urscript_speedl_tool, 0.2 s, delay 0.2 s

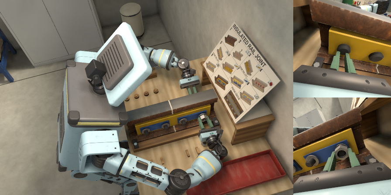R 167 1219 748, -22 0 98, 96 15 22, 36. L 134 1219 897, 21 43 -88, -97 -1 -24, 16. Base. Camera 1316, -9 79 60, 99 12 0

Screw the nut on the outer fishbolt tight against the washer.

speedl(in_tool([0.005, -0.008, 0.000, -0.02, 0.02, 2.09]), a=5) # right
rq_move(191) # right
speedl(in_tool([0.000, 0.000, 0.000, 0.00, 0.00, 0.00]), a=5) # left
rq_move(219) # left
set_base([0.000, 0.000, 0.00])
